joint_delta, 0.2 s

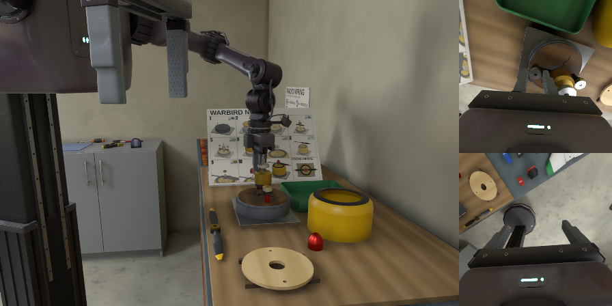R joints -22 134 26 119 -65 33 145, 420 -292 370, 0 0 -100, 0 -100 0, 110. L joints 71 68 -94 107 -71 -13 162, 401 317 117, -1 0 -100, 57 -82 0, 30. Torso joints 898. Base. Camera 592 -578 374, -29 93 -21, 95 30 -1

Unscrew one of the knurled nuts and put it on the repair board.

R501500500500499501500500 L525502472506508505244500 B500500500
